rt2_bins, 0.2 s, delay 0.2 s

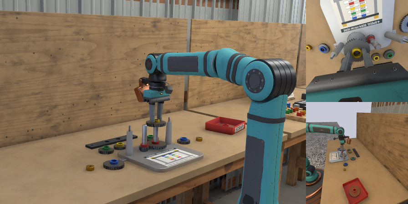R 582 -122 139, 0 0 -100, 4 100 0, 31. Camera -459 1051 525, 66 -73 -20, -74 -67 3

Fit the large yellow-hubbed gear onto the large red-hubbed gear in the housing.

0 129 128 110 128 128 128 254
